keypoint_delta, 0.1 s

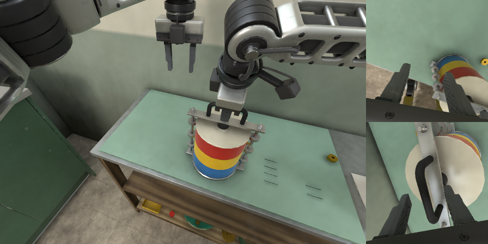R 111 259 302, 12 93 36, -31 38 -87, 50. L -7 220 433, 0 100 0, 98 0 -17, 50. Base. Head 0 46. Camera 518, 0 72 69, 100 0 0

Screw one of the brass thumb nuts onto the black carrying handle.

R500498500500500500500500500 L500500500 B500500500
